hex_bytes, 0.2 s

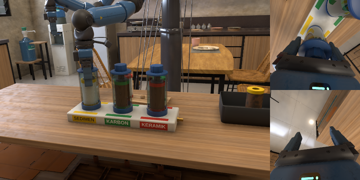R -502 115 1490, 0 100 0, 39 0 -92, 94. L -190 251 888, 0 100 0, 17 0 -99, 90. Base. Camera 409, -1 32 95, 100 4 0

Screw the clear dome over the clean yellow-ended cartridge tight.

8008008008008008000007FD8028068028012E10A4800800800
